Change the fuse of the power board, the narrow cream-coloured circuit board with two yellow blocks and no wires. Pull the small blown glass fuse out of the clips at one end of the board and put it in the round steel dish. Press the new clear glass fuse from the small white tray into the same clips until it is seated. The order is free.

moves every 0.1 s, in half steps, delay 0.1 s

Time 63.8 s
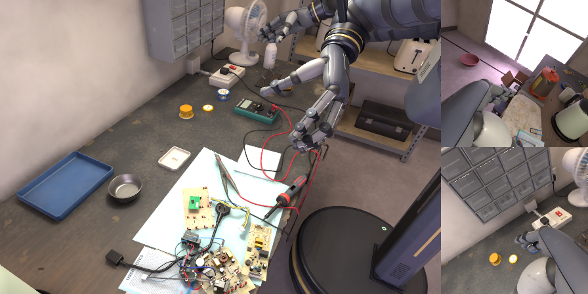C541 R542579478429558459464520591096t515488623i521606624m504606625r487607622l472604602e629588527 L527561346420558482472490595096t515512623i521394624m504394625r487393622l472396602e585500314

hold
Lm500502500
Li498500500m500519499r500511501l500502501
Li496500500m500544485r500542494l502524507
Li495500500m502555462r502563467l506554496
Lm502541456r503551448l507561468
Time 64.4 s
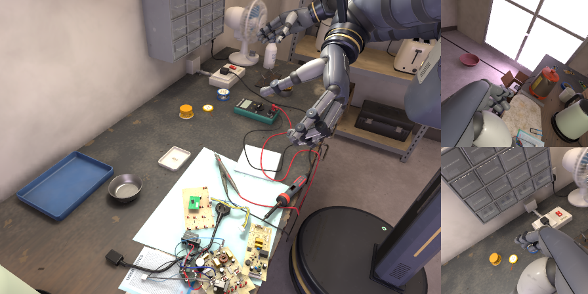C541 R542579478429558459464520591096t515488623i521606624m504606625r487607622l472604602e629588527 L527561346420558482472490595081t515512623i517394624m504439609r488437614l474423609e585500314

Li498500500m502518469l505539455
Ll501511465
Lm500501494l500499484
Lt500499500i500501500m500500495r500500495l500499493
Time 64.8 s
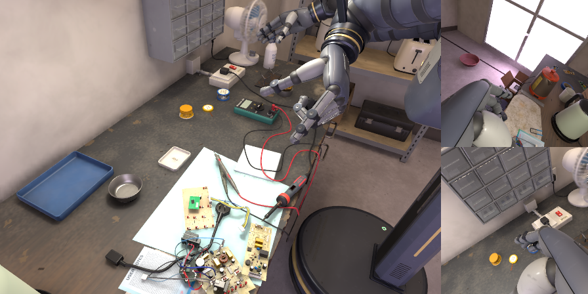C541 R542579478429558459464520591096t515488623i521606624m504606625r487607622l472604602e629588527 L527561346420558482472490595072t515512623i516395624m506456578r490460571l478461563e585500314

L499506503505498503500t500491501i500509501e501496504
L496516506514494506500t500487501i500512501e501490510
L491532511527490512500t500486499i499515495e492502502
L487548517538488519500t500488494i500514489
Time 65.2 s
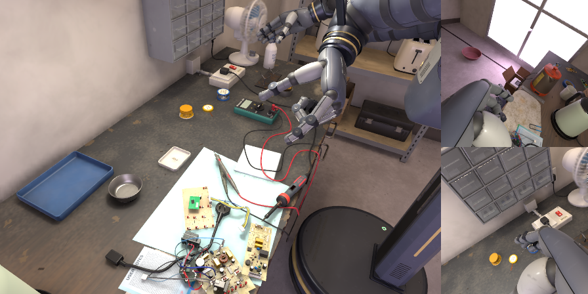C541 R542579478429558459464520591096t515488623i521606624m504606625r487607622l472604602e629588527 L526563347419556484469482593056t515502624i516406625m506456574r490460566l478461559e585499315

L487556519545484521500t500487486i501514483
L487558519548480520500t501489484i500504492
L492558520550478518500t500496491i500503494
L495558518549474516500t499499498i499500500
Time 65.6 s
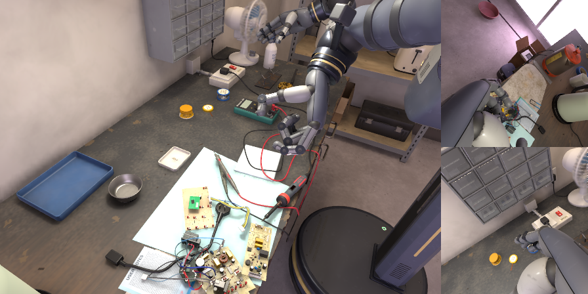C541 R542579478429558459464520591096t515488623i521606624m504606625r487607622l472604602e629588527 L523576351412547490463447576033t516486610i516420611m506456574r490460566l478461559e579507312

L497556518549472514500t499496500i500505498m500500499r500499498l501500499
L500556519549470514500t500498499i500499500m501500500r500499500l501500500e481576468
L504556518548468512500t501495499i501504499m500500499r500500499l500500499e485580467
L505554517545468509500t501492498i501508498m500500497r500500497l500500498e490572474
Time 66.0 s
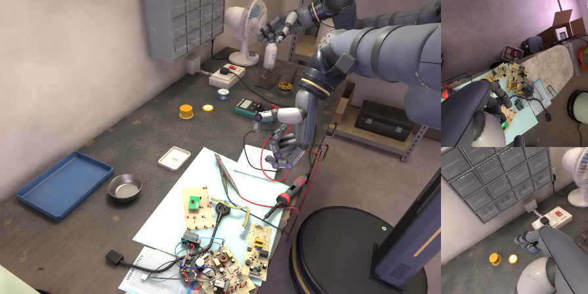C541 R542579478429558459464521591096t515488623i521606624m504606625r487607622l472604602e629588527 L523590355410541485456417536029t516483608i516422609m507456574r490460566l479461559e573526304

L508552518544466507500t501489498i502511497e495566477
L512552517544464507500t500503499i500496499m500500501r500500501l500500501e501566477
L512550517544464505500m500500503r500500502e506562479
L514550517543462503500
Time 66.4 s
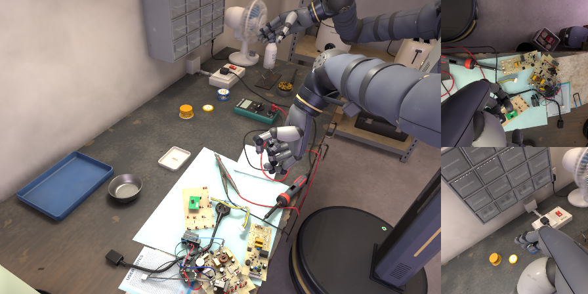C541 R542579478429558459464521591096t515488623i521606624m504606625r487607622l472604602e629588527 L525602359414544474457410494025t516480607i517425607m506456573r490460565l479461559e573540300

L514548517542460501500r500500501
L516546518542460499500
L518544517541460497500e520586483
L518544517539458496500e525588486
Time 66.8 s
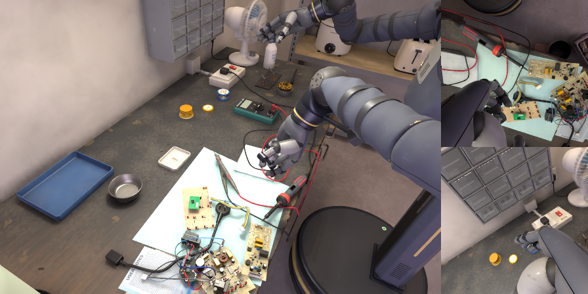C541 R542579478429558459464521591096t515488623i521606624m504606625r487607622l472604602e629588527 L529612362424554464465419453029t516483607i516422607m506456574r490460566l479461559e576556296

L520544517539458496500e530584490
L521540519539458496500e536586495
L520538517536456493500e537584499
L520536517536456493500e541578504
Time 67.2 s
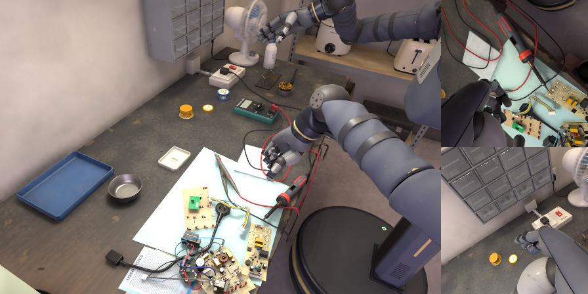C541 R542579478429558459464521591096t515488623i521606624m504606625r487607622l472604602e629588527 L533621365437566459481436426029t516483607i516422607m506456574r490460566l479461559e581570295

L521536519536456493500e547574504
L523534518535456491500
L520532517534456489500
L519530515534456489500
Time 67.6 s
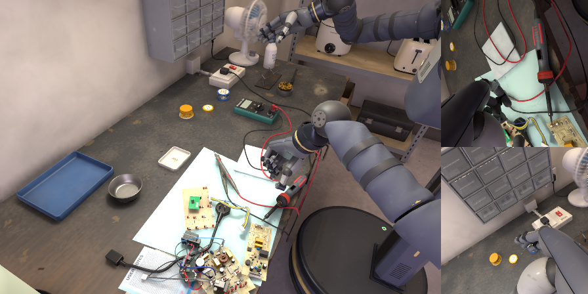C541 R542579478429558459464520591096t515488623i521606624m504606625r487607622l472604602e629588527 L539631370460583462510462408029t516483607i516422607m506456574r490460566l479461559e594590297

L519526515534454489500
L521526514532454488500
L519526515532454488500
L517524513532454488500
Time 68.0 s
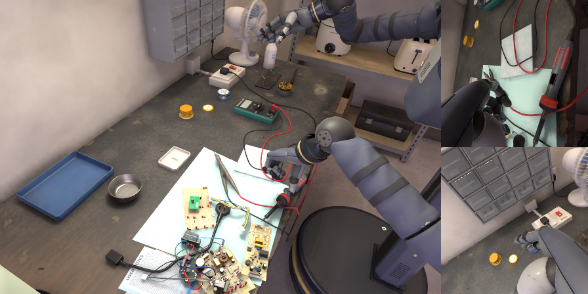C541 R542579478429558459464521591096t515488623i521606624m504606625r487607622l472604602e629588527 L544636373478593472537481409029t516483607i516422607m506456574r490460566l479461559e604600300

L516520512531456486500
L516518510531456486500
L513518508527458487500
L513518506524464488500
